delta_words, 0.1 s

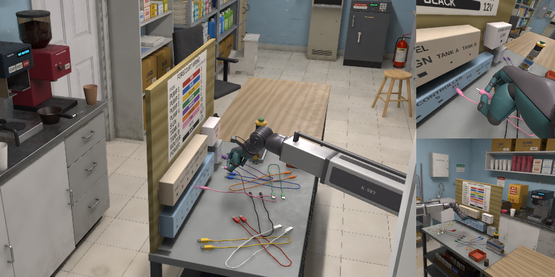R 94 876 1712, -43 89 -11, -10 7 99, 0, tips 19 38 104, 19 57 104, 7 33 70, -8 29 64, -17 31 57. Base. Camera 1028, 1 40 92, 100 -2 0

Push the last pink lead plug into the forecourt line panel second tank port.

R left 9 up 12 away 22 cw 9 tipleft 1t501517485i503484489m500500500r500500499l500500501 B500500500
